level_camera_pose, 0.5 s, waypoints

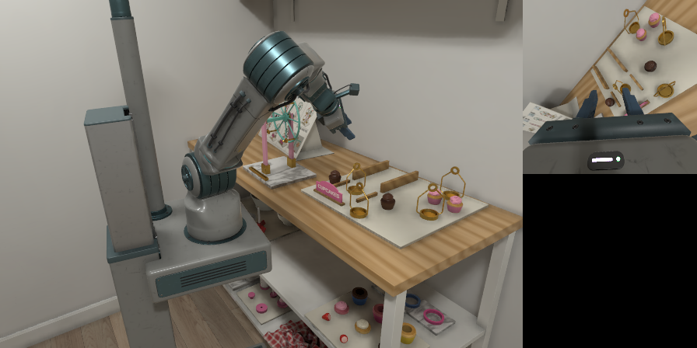R 243 341 1108, 57 68 46, 3 54 -84, 46. Base. Camera 1464, -2 39 92, 100 5 0
R561585527557568546503554416046 B500500500

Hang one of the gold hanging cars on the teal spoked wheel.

R560608503542580542548520414046
